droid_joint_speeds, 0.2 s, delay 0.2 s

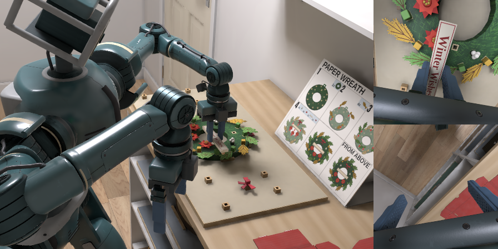R joints 127 57 -98 114 -61 103 -120, 363 -235 1150, 0 0 -100, 0 100 0, 110. L joints 106 96 -112 129 85 -86 -19, 299 390 933, 0 0 -100, 79 61 0, 23. Torso joints 397. Base. Camera 606 -987 1778, -24 83 -50, 95 30 3

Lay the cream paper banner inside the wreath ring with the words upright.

[0.00, 0.00, 0.00, 0.00, 0.00, 0.00, 0.00, 0.00, 0.00, 0.31, -0.08, -0.35, -0.14, 0.08, -0.64, 0.81, 0.000, 0.000, 0.000, 0.00]
